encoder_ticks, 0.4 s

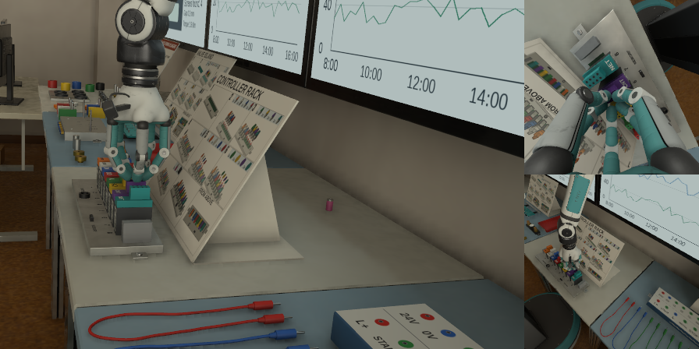R joints 31 70 130 0 -20 -123, 269 -127 888, 0 0 -100, -3 100 0, 14, tips 0 -15 146, 14 -4 146, 8 12 146, -9 12 147, -14 -5 146. Torso joints 983. Base. Camera 124 -1185 1160, 32 92 -24, 95 -31 9
2406,2847,3525,2047,1819,645,14,0,-15,146,14,-4,146,8,12,146,-9,12,147,-14,-5,146,983,0,0,2048

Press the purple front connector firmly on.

2407,2866,3509,2044,1815,647,14,0,-15,146,15,-5,147,9,12,146,-9,12,147,-14,-5,146,983,0,0,2048
